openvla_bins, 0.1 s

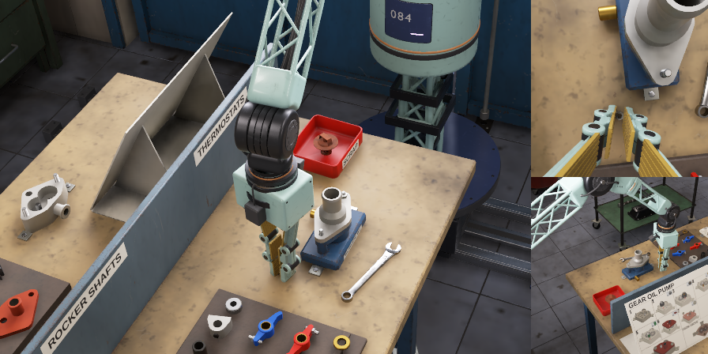R 32 169 1677, 9 72 68, 75 41 -52, 12. Camera 1296, -9 -72 -68

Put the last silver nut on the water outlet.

128 126 126 128 128 128 11
